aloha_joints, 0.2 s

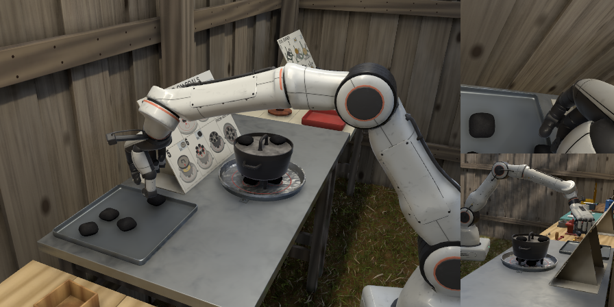R joints 14 28 78 -47 58 43, 743 -238 83, 0 1 -100, 56 -83 -1, 29, tips 23 31 156, 23 102 158, 9 61 105, -14 57 94, -30 55 84. Torso joints 339. Base. Camera 428 708 638, 8 -90 -42, -99 -10 2
[0.236, 0.492, 1.360, -0.823, 1.014, 0.742, 0.21, 0.023, 0.031, 0.156, 0.023, 0.102, 0.158, 0.009, 0.061, 0.105, -0.014, 0.057, 0.094, -0.030, 0.055, 0.084, 0.339, 0.000, 0.000, 0.000]

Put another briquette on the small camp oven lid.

[0.168, 0.595, 1.233, -0.870, 1.078, 0.800, 0.22, 0.023, 0.032, 0.156, 0.023, 0.102, 0.158, 0.009, 0.062, 0.105, -0.014, 0.057, 0.093, -0.030, 0.055, 0.084, 0.339, 0.000, 0.000, 0.000]
